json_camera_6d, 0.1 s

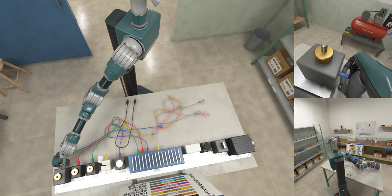R -538 442 1007, 5 70 71, -99 14 -6, 0, tips 16 36 106, 18 57 109, 7 45 62, -10 43 56, -22 42 51. Base. Camera 1142, 1 -39 -92
{"arm": {"position": [-0.538, 0.442, 1.007], "rotation": [0.141, 0.696, -0.704, -0.989, 0.138, -0.062], "gripper": 0.000, "thumb": [0.016, 0.036, 0.106], "index": [0.018, 0.057, 0.109], "middle": [0.007, 0.045, 0.062], "ring": [-0.010, 0.043, 0.056], "little": [-0.022, 0.042, 0.051]}, "base": [0.000, 0.000, 0.000]}

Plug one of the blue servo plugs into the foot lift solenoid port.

{"arm": {"position": [-0.537, 0.443, 1.006], "rotation": [0.146, 0.691, -0.708, -0.988, 0.142, -0.066], "gripper": 0.000, "thumb": [0.019, 0.046, 0.101], "index": [0.021, 0.046, 0.102], "middle": [0.007, 0.045, 0.062], "ring": [-0.010, 0.043, 0.055], "little": [-0.021, 0.042, 0.050]}, "base": [0.000, 0.000, 0.001]}
